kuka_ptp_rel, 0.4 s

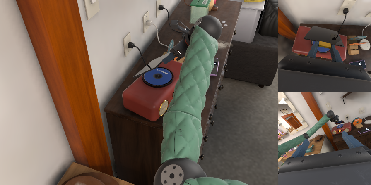R joints 20 43 -1 143 -100 52 13, 575 -174 1205, 52 85 -7, 81 -52 -26, 110. L joints 69 34 -60 83 -149 90 68, 1024 285 1021, 56 34 -76, 52 -86 0, 40. Torso joints 669. Camera 289 684 1594, 70 -25 -67, -38 -92 -4

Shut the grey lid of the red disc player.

R: PTP_REL {A1 0.04, A2 -0.03, A3 -0.09, A4 -0.08, A5 -0.03, A6 0.00, A7 -0.04}
L: PTP_REL {A1 -4.54, A2 0.92, A3 -2.35, A4 4.58, A5 -5.51, A6 -1.37, A7 5.64}
L: GRIP(38.0)
